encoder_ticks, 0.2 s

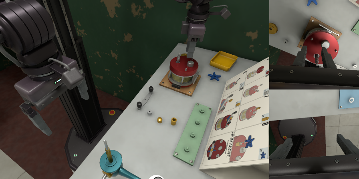R joints -49 -8 9 133 -14 -83 2, 209 -243 177, 0 0 -100, 0 -100 0, 110. L joints -14 -2 6 105 -31 -91 47, 368 219 136, 0 0 -100, 38 -92 0, 36. Torso joints 915. Base. Camera 485 -369 489, -39 60 -70, 86 51 -3
1491,1954,2152,3563,1888,1099,2068,110,1884,2028,2119,3245,1694,1018,2585,36,915,0,0,2048

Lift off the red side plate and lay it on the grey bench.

1490,1954,2152,3564,1888,1099,2069,110,1925,2045,2070,3198,1685,1022,2571,36,915,0,0,2048
